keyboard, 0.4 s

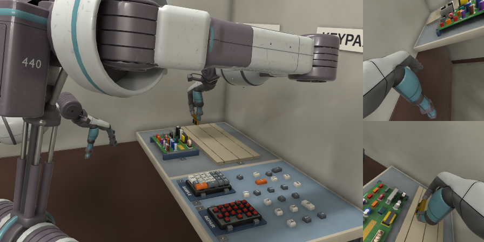R 67 401 1288, 0 100 1, -34 -1 94, 23, tips 21 28 153, 22 87 155, 9 55 79. L -333 543 1227, 2 100 5, -57 5 -82, 119, tips 21 14 152, 30 -130 154, 6 -130 154. Base. Camera 528, 1 32 95, 100 -2 0

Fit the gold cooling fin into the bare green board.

R> a44 f16 s89 x14 middle 0 2 -1
